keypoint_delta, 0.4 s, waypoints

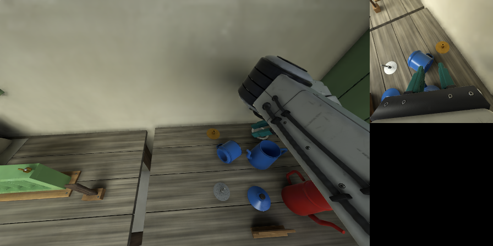R 323 456 338, -62 76 21, 26 -5 96, 36. Base. Head -10 50. Camera 655, 0 77 64, 100 0 0

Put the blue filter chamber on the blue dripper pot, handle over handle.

R508548558504494445455483446 B500500500
